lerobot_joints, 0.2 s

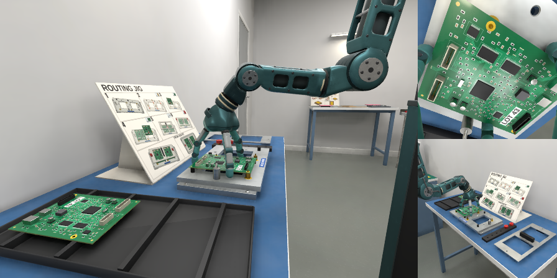R joints -6 2 94 -11 -57 -162, 463 21 42, 1 0 -100, -99 15 -1, 146, tips 0 -78 154, 73 42 152, -71 41 153. Torso joints 833. Base. Camera 400 604 232, 16 -97 -21, -99 -16 -2
{"j1.pos": -5.9, "j2.pos": 2.3, "j3.pos": 94.2, "j4.pos": -11.3, "j5.pos": -57.3, "j6.pos": -162.5, "grip.pos": 99, "thumb_x.pos": 0.0, "thumb_y.pos": -78.2, "thumb_z.pos": 154.2, "index_x.pos": 72.9, "index_y.pos": 42.1, "index_z.pos": 152.1, "middle_x.pos": -70.8, "middle_y.pos": 40.9, "middle_z.pos": 153.0, "t1.pos": 833.0, "forward.pos": 0.0, "left.pos": 0.0, "turn_left.pos": 0.0}

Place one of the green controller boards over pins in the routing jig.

{"j1.pos": -5.9, "j2.pos": 2.3, "j3.pos": 94.2, "j4.pos": -11.3, "j5.pos": -57.3, "j6.pos": -162.5, "grip.pos": 89, "thumb_x.pos": 0.0, "thumb_y.pos": -77.7, "thumb_z.pos": 154.1, "index_x.pos": 67.9, "index_y.pos": 40.6, "index_z.pos": 154.1, "middle_x.pos": -65.3, "middle_y.pos": 39.3, "middle_z.pos": 155.0, "t1.pos": 833.0, "forward.pos": 0.0, "left.pos": 0.0, "turn_left.pos": 0.0}
